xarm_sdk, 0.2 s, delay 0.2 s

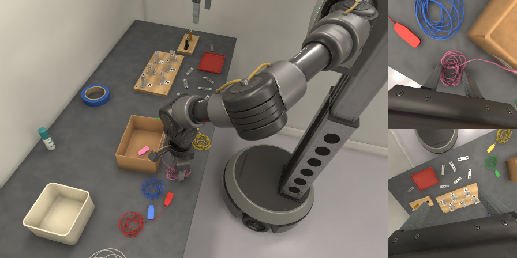R 510 88 332, 0 0 -100, 0 100 0, 110. L 390 546 12, 0 0 -100, 58 -81 0, 46. Camera 212 991 790, 20 -62 -76, -93 -37 6
right.set_servo_cartesian([510.2, 88.2, 331.6, -180.0, 0.0, 180.0])
right.set_gripper_position(850)
left.set_servo_cartesian([390.4, 546.1, 12.1, 180.0, 0.1, 35.7])
left.set_gripper_position(354)

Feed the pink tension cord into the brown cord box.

right.set_servo_cartesian([510.2, 88.8, 331.5, -179.9, 0.0, 180.0])
left.set_servo_cartesian([390.0, 547.1, 10.8, 180.1, 0.1, 35.7])
left.set_gripper_position(106)
